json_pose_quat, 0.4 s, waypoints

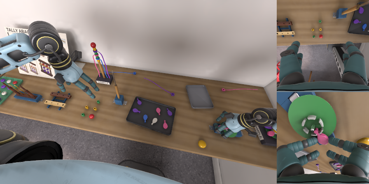R 434 -329 25, 13 28 -95, -91 41 0, 22, tips 19 -19 109, 19 19 108, -19 16 108, -19 -16 108. L 347 322 244, 0 0 -100, 0 -100 0, 112, tips 19 66 131, 19 -66 131, -19 -66 131, -19 66 131. Base. Camera 123 18 641, 56 14 -82, 24 -97 0
{"right": {"position": [0.434, -0.329, 0.025], "rotation": [0.133, -0.534, 0.830, 0.084], "gripper": 0.022, "thumb": [0.019, -0.019, 0.109], "index": [0.019, 0.019, 0.108], "middle": [-0.019, 0.016, 0.108], "ring": [-0.019, -0.016, 0.108]}, "left": {"position": [0.347, 0.322, 0.244], "rotation": [0.000, 1.000, 0.000, -0.001], "gripper": 0.112, "thumb": [0.019, 0.066, 0.131], "index": [0.019, -0.066, 0.131], "middle": [-0.019, -0.066, 0.131], "ring": [-0.019, 0.066, 0.131]}, "base": [0.000, 0.000, 0.000]}

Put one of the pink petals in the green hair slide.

{"right": {"gripper": 0.031, "thumb": [0.019, -0.024, 0.109], "index": [0.019, 0.024, 0.109], "middle": [-0.019, 0.023, 0.108], "ring": [-0.019, -0.023, 0.108]}, "left": {"position": [0.347, 0.323, 0.244]}}
